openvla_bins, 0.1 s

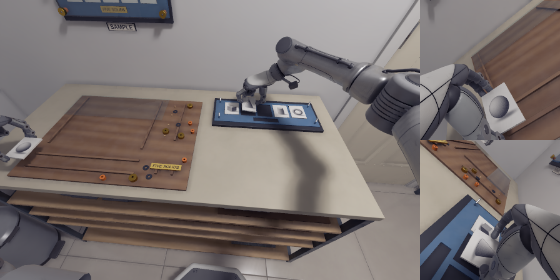R 164 -156 767, -9 58 81, -99 -12 -3, 32, tips 14 17 125, 17 82 124, 7 48 68, -11 46 60. L -597 19 565, 0 67 75, -8 74 -66, 76, tips 11 -6 134, 26 -97 135, 7 -98 135, -11 -47 60. Base. Camera 516, 0 -67 -75

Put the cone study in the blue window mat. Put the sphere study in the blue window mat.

128 128 128 128 128 128 42 128 128 128 128 128 128 128 128 128 128 128 128 129 128 128 128 128 128 149 128 128 128 128 128 128 128 128 128 128 128 128 128 128 128
